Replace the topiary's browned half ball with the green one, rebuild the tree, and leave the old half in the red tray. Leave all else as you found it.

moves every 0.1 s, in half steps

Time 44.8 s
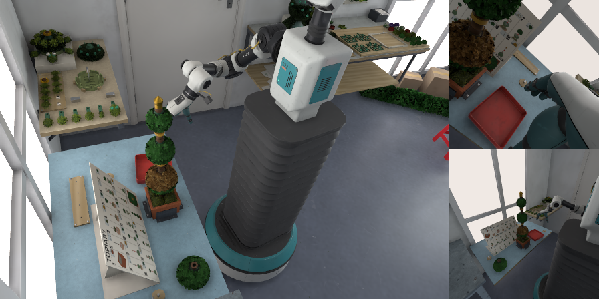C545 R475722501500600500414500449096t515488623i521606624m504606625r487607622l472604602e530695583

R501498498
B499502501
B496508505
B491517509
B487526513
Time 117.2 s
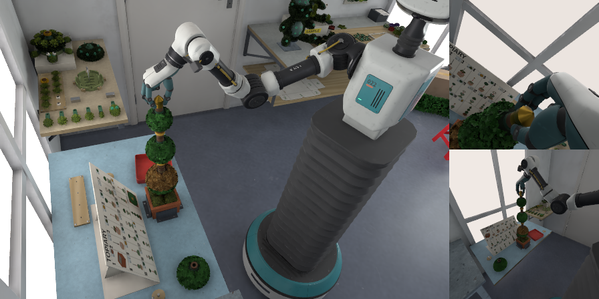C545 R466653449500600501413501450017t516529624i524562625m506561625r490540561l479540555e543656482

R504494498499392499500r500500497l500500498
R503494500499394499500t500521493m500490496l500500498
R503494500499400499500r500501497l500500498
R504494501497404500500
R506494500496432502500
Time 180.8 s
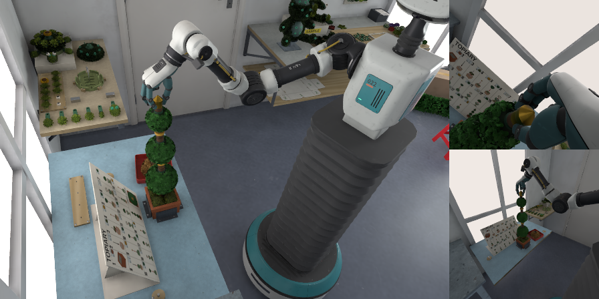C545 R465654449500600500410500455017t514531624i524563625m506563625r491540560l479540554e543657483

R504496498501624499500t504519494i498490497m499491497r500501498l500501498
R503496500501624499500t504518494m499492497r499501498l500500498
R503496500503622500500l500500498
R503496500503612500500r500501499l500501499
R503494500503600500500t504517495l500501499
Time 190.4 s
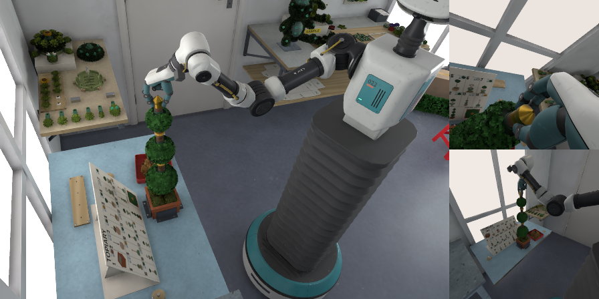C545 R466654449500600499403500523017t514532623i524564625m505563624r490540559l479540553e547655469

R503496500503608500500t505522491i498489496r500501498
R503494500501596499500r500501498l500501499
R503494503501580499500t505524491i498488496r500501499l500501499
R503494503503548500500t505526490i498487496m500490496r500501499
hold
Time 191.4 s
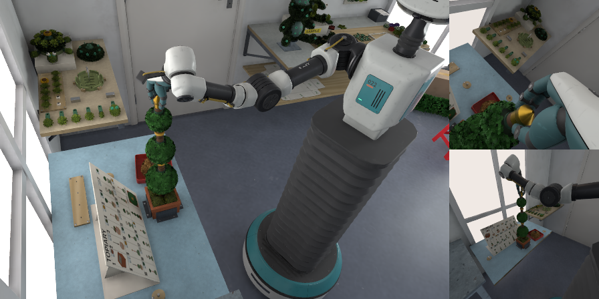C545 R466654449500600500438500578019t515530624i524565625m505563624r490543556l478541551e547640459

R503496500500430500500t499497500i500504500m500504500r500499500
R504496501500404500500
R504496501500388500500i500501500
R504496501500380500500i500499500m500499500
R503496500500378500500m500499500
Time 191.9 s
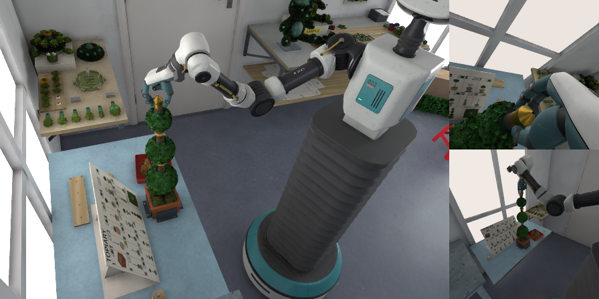C545 R465654450500600500400500503024t514527624i524567625m505566624r490542556l478541551e547656471

R503496500500378500500
R504496498500376500500
R504496498499378499500
R504494498499380499500t500499500r500500501l500499501
R504494498496392499500t501498500i500501500m500501500r500498502l501498502
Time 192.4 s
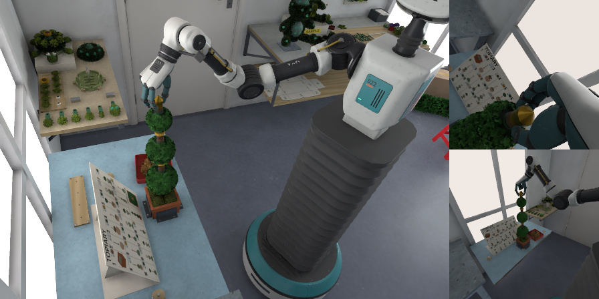C545 R465654449500600501446501416024t514527624i524567625m505566624r490542557l478541552e539652489

R504494498496402499500m501502501r500499506l501499505
R504496498499420499500l501499504
R506496500500452500500t500499501i500501501r500500503
Rr500500502l500500502
Rm500501500r500500502l500500502
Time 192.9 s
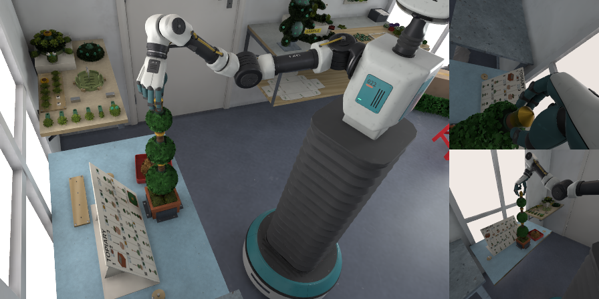C545 R465654449500600500489500401028t515525625i524569626m506568625r491540563l479539557e536639487

R504496501500500500500
R504496501r500500502l500500502
Rt500503500i500496500m500498501r500500502
Rt500506500i500494500m500496501
R504496498500502500500t500506500m500495500
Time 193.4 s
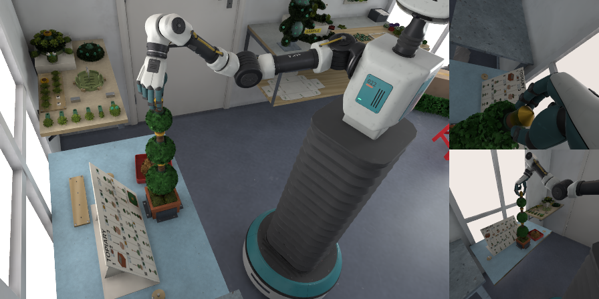C545 R465654449500600500489500401022t515528625i524565626m506566626r491540566l478539559e535639487

R504496498500508500500t501504499i500497499m500498499
R504498501500516500500t502516495i498491497m500493497r500500498l500500499
R504498501499536501500t503526490i498486495m500489495r500500497l501500497
R504496501499560501500
R506496500500586500500t504525491i498485495m499489495r499500497l501501497
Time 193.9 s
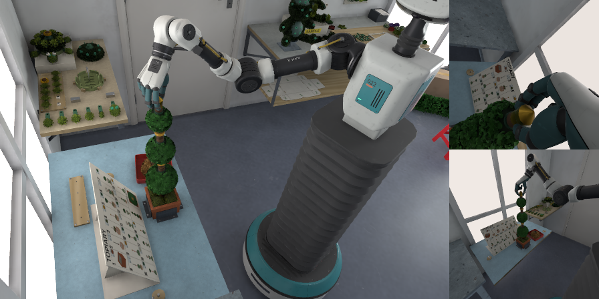C545 R465654449500600500466500406017t513531624i525564625m507564625r491540563l479539557e537646490

R506496500500606500500t504519494i497488496m499491497r499500497
R506496497500618500500t504517495i497489497m499492498l500500498
R503496497500622500500t505518494m500492497r500501497l500500498
R503496497501622499500l500500498
R503496500501622499500t504517495m500494497r500501497l500501498
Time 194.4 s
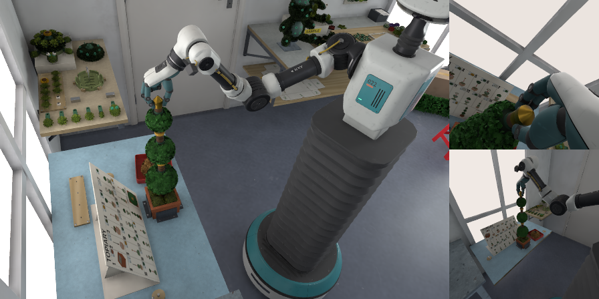C545 R465654449501600499401500486018t514530624i524564626m506563625r490541559l478540553e544657479

R503496500503622500500t503515496i498490497m500495498l500501498
R503496500503622500500r500501498
R504496498503614500500t503514495i498491497l500501499
R504496498503600500500t503514496m500496499r500501499l500501499
R504496501503586500500r500501499
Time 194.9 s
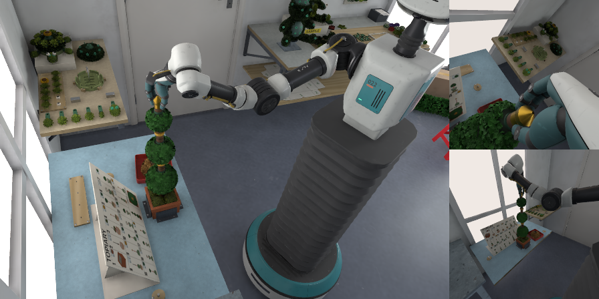C545 R465654449500600500431500572018t514530624i523563625m506563625r490542556l478542551e547646461

R504494501503556500500t503516495m500495498
R504494501500526500500t503514496m500496498
hold
hold
Rt504515496
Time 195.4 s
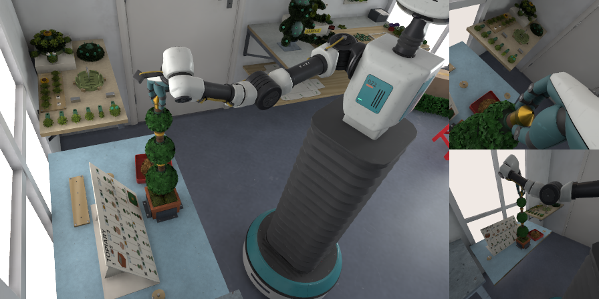C545 R465654449500600500445500584019t514530624i523563625m506563625r490543556l478542551e547638458

hold
hold
Rt503515496
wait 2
R504494498500492500500t502508498i500495499m500498499
R504494498500480500500t500501500i500499500m500499500
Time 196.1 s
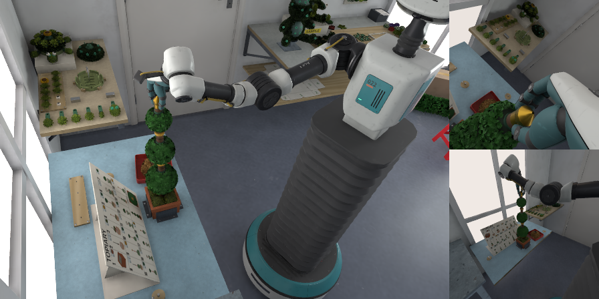C545 R465654449500600500442500582019t515529624i524564626m506564625r490543556l478542551e547638458

R503494500500456500500t500498500i500502500m500502500
R504496501500430500500t500496500i499504500m500504500
R504496501500406500500m500504500
R504496501500390500500m500502500
R504496501500380500500i500502500m500501500r500498504l501498503
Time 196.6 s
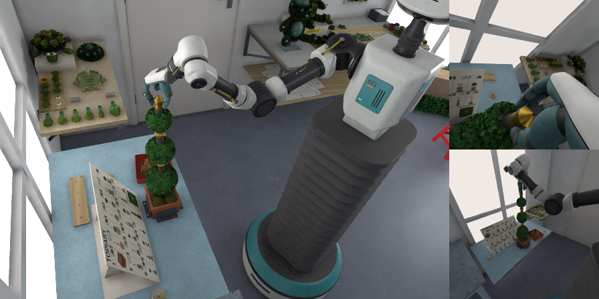C545 R465654449501600500406501533027t515525624i523568626m506568625r490543556l478542551e547653467

R504496501499378501500m500501500r500499504l500499503
R503496500499378501500r500498507l501498505
R503496500500378500500l500499503
R504496498500378500500r500500504
R504496498499380499500r500500502l500500502
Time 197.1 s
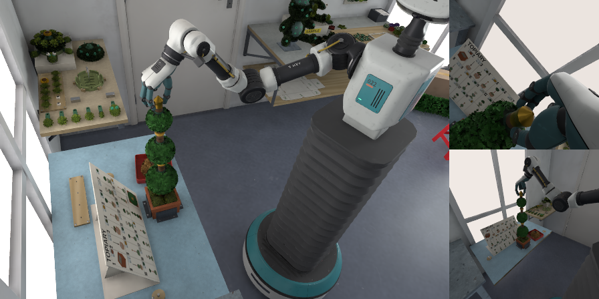C545 R465654449500600501430501428029t515525624i523569626m506569625r490541564l478540556e541654486

R504496501497390497500r500500502
R504494501497404497500r500500502
R503494500497422500500l500500502
R504494498499452501500
R506496500l501500501
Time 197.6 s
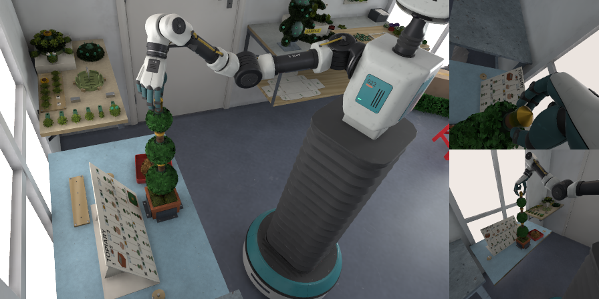C545 R465653449500600500488500401029t515525624i523569626m506569625r490541566l478540559e535639487

hold
hold
hold
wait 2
R506498500
R506498500
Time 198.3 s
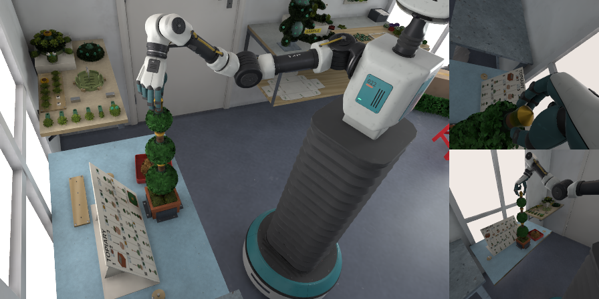C545 R465654449500600500488500401029t515525624i523569626m506569625r490541566l479540559e535639487

hold
hold
Rt500505500i501493499m500496500
R506496500500502500500
R504496498500510500500t500505500i500494500m500496500
R503498500500520500500t501505499i499498500m500499500
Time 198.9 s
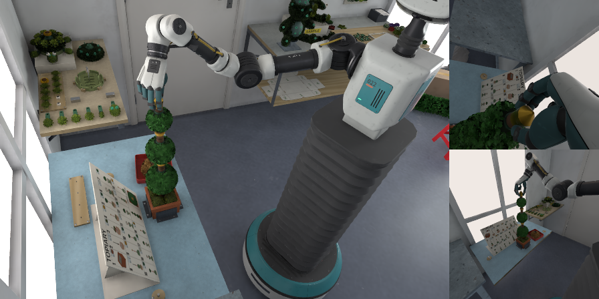C545 R465654449500600500486500401021t515528625i524564626m506565625r490541566l479540559e536640487

R504498501500542500500t502514496i499494498m500495498r500500497l500500498
R504496501500568500500t503522492i498490496m500491496
R506496500500594500500r500500497l500500497
R504496498500610500500i498489496r500500497
R506496497499618501500t504522492i498487496m500490496l501501498
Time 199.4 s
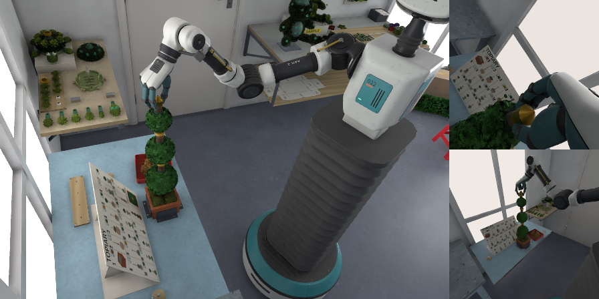C545 R465654450501600500431501427017t514531624i524564625m506564624r490540562l479540556e540653489

R503496497500622500500t504526490i498486495m500488495r500500497l501501498
R503496497500624500500t504526489r500500497l500501498
R503496500503624500500t504525490m499489495l500500498
R503496500503622500500i497487496r500501497l500500498
R503494500503618500500t505523491i497488496m499490496l500500498
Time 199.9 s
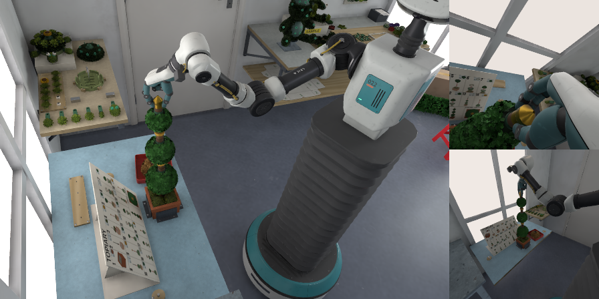C545 R466654449500600499403500523017t514532624i524563625m506563624r491541558l479541553e547655469

R503494500503610500500i498488496l500501498
R503494500503596500500t504522492m500491496r499501499
R504494501501580499500t504521492i498488496
R504494501500548500500m500492497r499501499
Rt503516495i498491497m500494498r500501499
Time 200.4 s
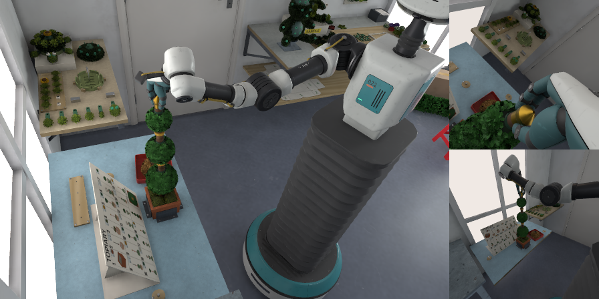C545 R465654449500600500444500583017t515531624i523564625m506563624r490542556l478542551e547639458

R504494501t503513496i499492498m500495498
hold
Rt503514496
hold
Rt503516495
R503494500t503518495i498490497m500493498
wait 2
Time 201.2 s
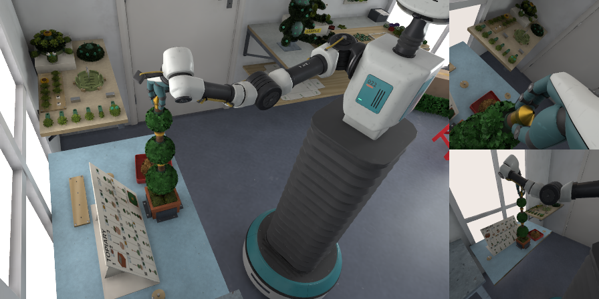C545 R465654449500600500445500583018t515531624i524563625m506563625r490543556l478542551e547638458

Rt503516495
Rt503515496i499491498m500494498
Rt502513496i499492498m500495498
R504494501500496500500t501506499i499497499m500498499
R504494501500486500500t500499500i500501500m500501500
R504496501500464500500t500498500i500503500m500503500
R503496500500438500500t500496500i500504500m500505500
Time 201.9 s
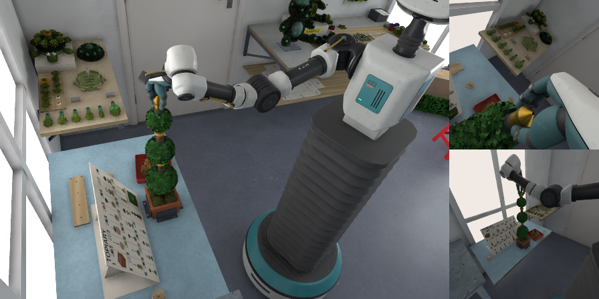C545 R465654449500600500432500573023t515528625i524566626m506565625r490543556l478542551e547642459

R504496501500412500500
R504496501500392500500m500501500
R504496501500382500500m500501500r500499502l500499501
R504496501499378501500r500497503l501497503
R503496500499378501500r500498506l500498505
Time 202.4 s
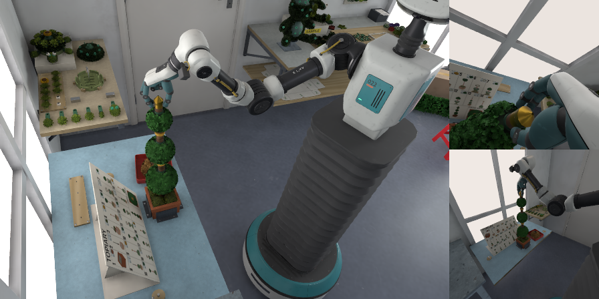C545 R465654449500600500401500489028t514525625i524568626m506569625r490540558l479539553e546656474

R504496498500376500500r500499504
R504496498500376500500i500501500m501500500r500500503l500500502
R504496498499378499500r500500502l501500502
R503494500497388500500r500500502
R504494501497402500500r500500502
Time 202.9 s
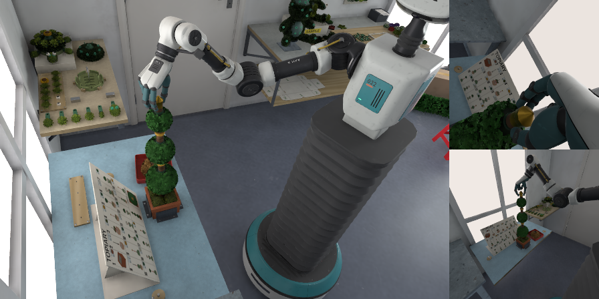C545 R465654449500600501450501414028t514525625i524569626m507569625r490540563l479539557e538650489

R504494501499414499500r500500502l500500502
R506496500499442499500r500500502
Rr500500502l500500502
hold
R504496501500500500500
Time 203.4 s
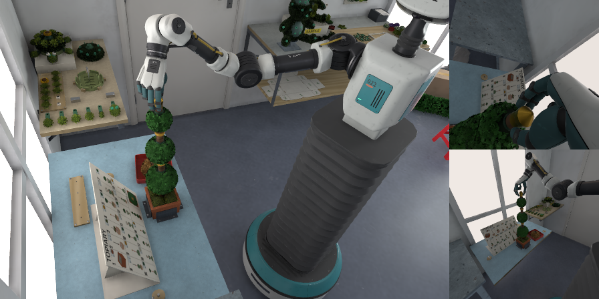C545 R465654449500600500489500401029t514525625i524569626m507569625r490540566l479539560e535639487

hold
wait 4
R506496500
hold
hold
Rt501506500i500494500m500495500
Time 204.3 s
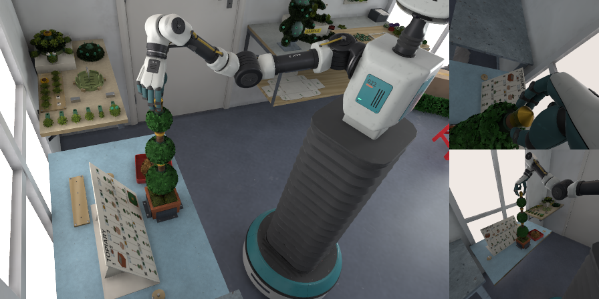C545 R465654449500600500489500401028t514525625i524569626m507569625r490540566l479539560e535639487

R506498500500504500500
R504498501500510500500i500494500m500495500
R504496501500520500500t501506498i499497499m500498499
R504496501500542500500t502518494i499492497m499494497r500500497l500500498
R506498500501568501500t503527490i498487495m499490495l501500497
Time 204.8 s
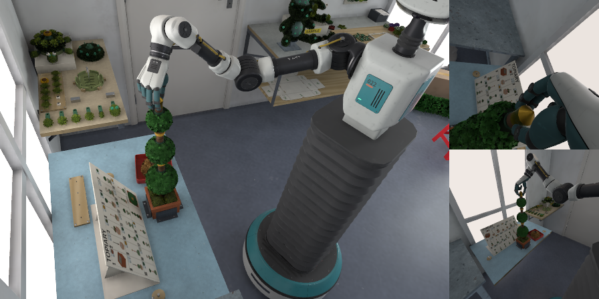C545 R465654449501600500468500405018t514531624i524564625m506564625r490540565l478539559e536643489

R506496500501594501500t503524491r500500497
R504496498500610500500t504525490i498486495m500489495r500500497l501501497
R503496497499618501500t504526490r500500497
R504496498500622500500t504525490r500500497l500500498
R504496498500624500500m499489496r500500497l500500498
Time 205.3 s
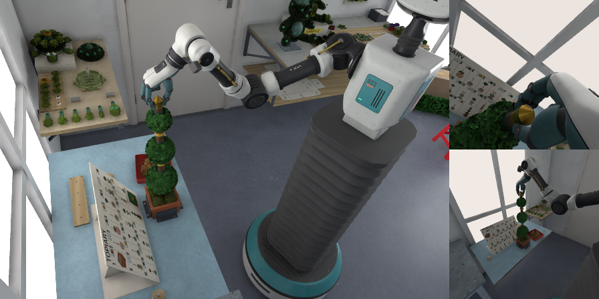C545 R466654449501600499404500471017t514532624i525563625m506564624r490540560l479540555e543657482

R504496498501624499500t504523491i497488496m499490496l500500498
R504496498503622500500t504522492r500501497l500501498
R503494500503620500500t504521493m500491497l500501498
R503494500503610500500t504520493i497489497m500492497
R503494500503598500500r499501499l500501499
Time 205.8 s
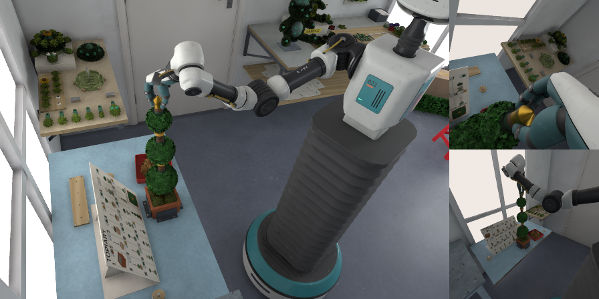C545 R465654449500600499424500565018t514531624i524564625m506564624r491541557l478541552e548649463

R503494500503578500500t504519494i498490497
R504494501501546501500m500493497r499502499
R504494501500518500500t503518494
hold
hold
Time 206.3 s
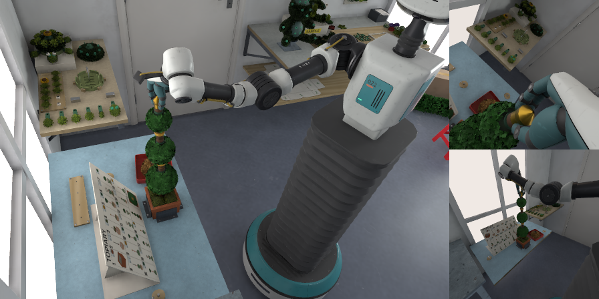C545 R465654449500600500445500583018t515531624i524564625m506564624r490543556l478542551e547638458

R504496501500492500500t503517495
R504496501500480500500t501508498i499496499m500497499
R503496500500456500500t500499500i500501500m500501500
R503496500500430500500t499498500i500503500m500503500
R504496501500406500500t499496500i500504500m500505500
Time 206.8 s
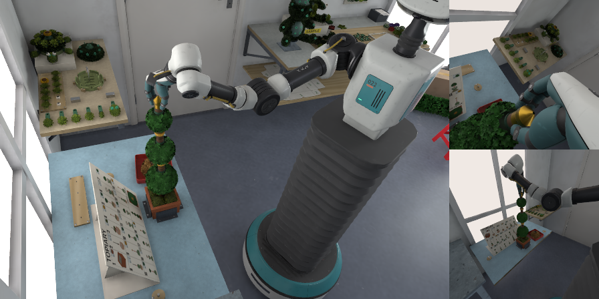C545 R465654449500600500419500559022t516528624i524566625m506566624r490543556l478542551e548646461

R504496501500388500500
R504496501499380501500m500501500
R503496500499378501500r500499502l500499501
R504496498500378500500t500499500m500500501r500499504l501498503
R504496498500378500500l501498505
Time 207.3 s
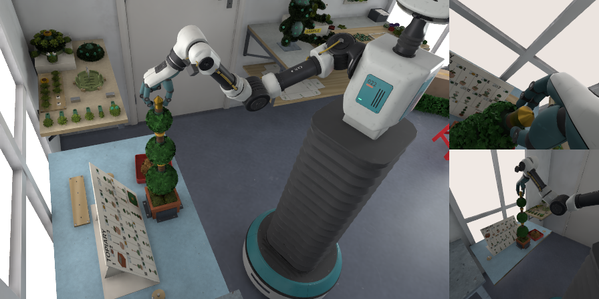C545 R465654449500600501404500472028t515526624i524569626m506568625r490542558l478540552e544657479

R504496498499378499500r500499506
R504494498499380499500
R506494500499392499500r500499505l500500502
R506496500499404499500m500501500r500500502
R503496500499420499500r500500502l500500502
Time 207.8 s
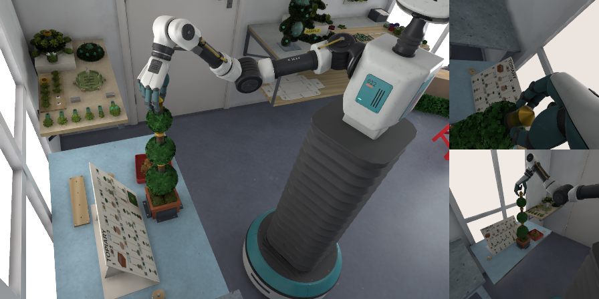C545 R465654449500600501475501403028t515525624i524569626m506569625r490540565l478539558e537645489

R504494498497452500500
Rl501500502
hold
hold
hold
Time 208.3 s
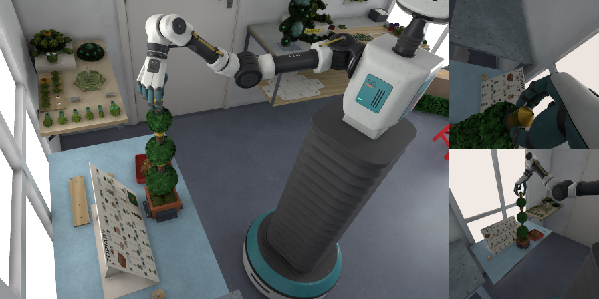C545 R466654449500600500489500401029t515525624i524569626m506569625r490540566l479539560e536639487

hold
R503498500t500505500i500494500m500495500
R503498500500502500500
R506496500500510500500i500495500m500495500
R506496500500520500500t500505499i500497499m500498499
R504496501500542500500t502516495i499492497m500493497r500500497l500500498
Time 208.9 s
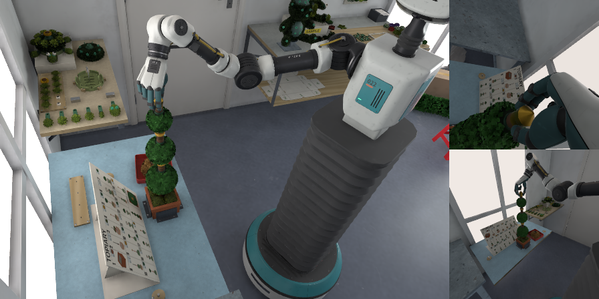C545 R465654449500600500482500402020t515528624i524564626m506564625r490540566l479539560e536641488

R504496501500568500500t503526490i498487495m500489494
R506496500500594500500t504524491m500490495r500500497l501500497
R504496498500610500500t504521493i498488496m500490496r500500497
R506496497500618500500t504523492i498487496m499489496r500500497l501501498
R504496498500622500500t504525490i497486495m499488495r500500497l500500498
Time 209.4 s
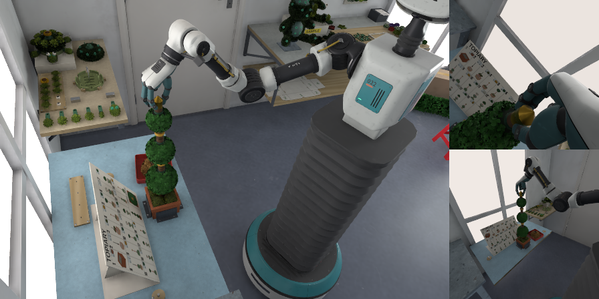C545 R465654449501600500418500443017t514531624i524563625m506563624r490540562l479540556e542656486

R504496498501624501500r500500497l500500498
R503496500503622500500t504523492i497487496m500490496l500500498
R503496500501620499500t504522492i498488496r500501497l500501498
R503496500501618499500t504521493m500491497l500501498
R503496500503610500500t504519494i499489497m500492497l500501498
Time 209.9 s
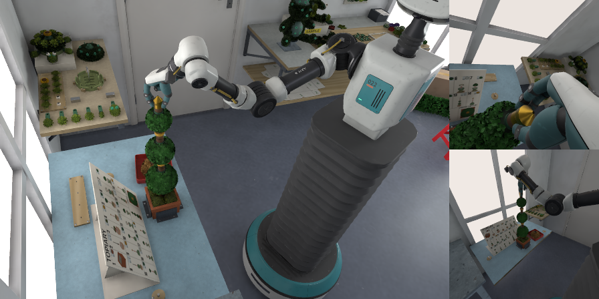C545 R465654449500600499409501542017t514531624i524563625m506563625r490541558l478541552e547652466

R504494498503598500500t504518494r500501499
R506494500503580500500t504516495i498491497m500493497l500501499
R504494501503548500500t504513496i498493497m500495498r500501499
Rt503510497i498494498m500497499r499501499
Rt502511497i499493498m500496499r499501499
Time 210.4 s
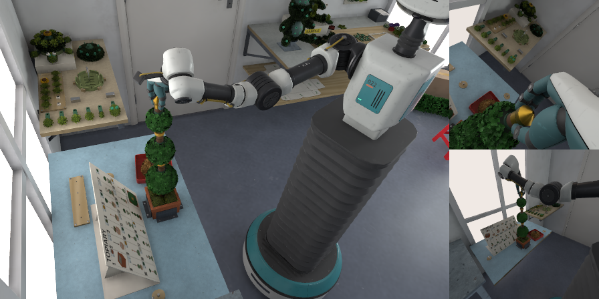C545 R465654449500600501445500584018t515530624i524563625m506563625r490542556l478542551e547638458

Rt503514496i499492498m500495498
hold
R504496498499494501500t501506498i499496499m500498499
R504496498499486501500t500499500i500501500m500501500
R504496501500464500500t500497500i500503500m500503500
R504496501499438499500t500496500i500504500m500504500
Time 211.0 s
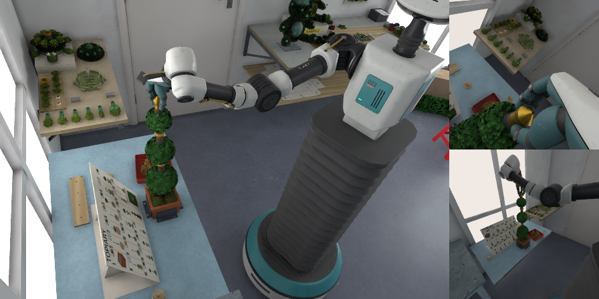C545 R465654449500600500436500577022t516528624i524565625m506564625r489543556l478542551e547642459

R504496501499414499500
R504496501500396500500t500499500m500502500r500499501l500500501
R504496501501386501500i500501500m500502500r500499504l501498504
R504496501501384501500t500499500l500499503
R503496500500384500500r500499507l501498505
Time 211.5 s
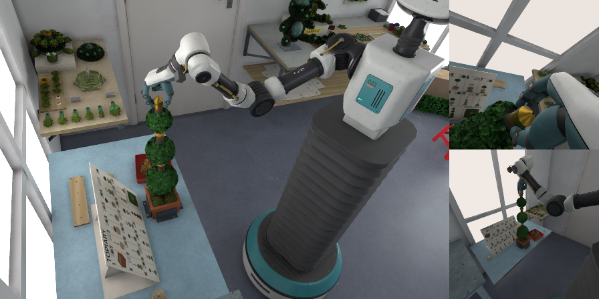C545 R466654449500600501400500501028t515525624i524568625m506568625r490541559l478540554e546657473

R503496500499384499500l500500503
R503496500499384499500r500499505l500500503
R504496498499384499500r500500502l500500502
R504494498497386500500r500500502
R503494500497388500500l501500501
